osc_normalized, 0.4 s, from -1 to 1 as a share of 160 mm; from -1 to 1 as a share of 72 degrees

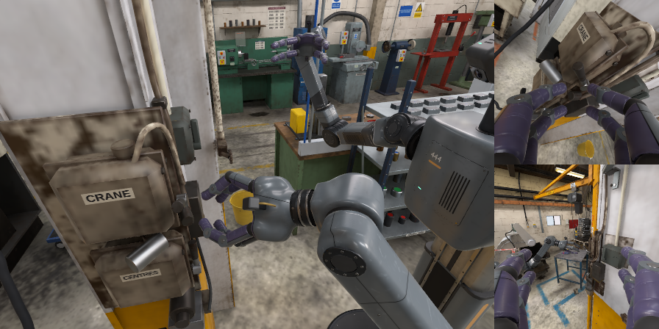R 396 -427 1730, 58 81 -7, 81 -58 0, 151, tips 22 -87 176, 22 87 176, -22 87 176, -22 -87 176. L 741 51 1518, 75 -56 -35, -21 -71 68, 34, tips 22 26 176, 22 -27 176, -22 -26 176, -22 26 176. Camera 739 449 1863, -14 -84 -52, -98 19 -4

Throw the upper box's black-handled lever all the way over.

[0.001, 0.000, 0.000, 0.000, 0.000, 0.000, -1.00, 0.000, 0.000, 0.000, 0.000, 0.000, 0.000, 0.000, 0.000, 0.000, 0.000, 0.000, 0.000, 0.261, -0.110, 0.018, -0.020, 0.001, -0.001, 0.55, 0.000, 0.000, 0.000, 0.000, 0.000, 0.000, 0.000, 0.000, 0.000, 0.000, 0.000, 0.000]
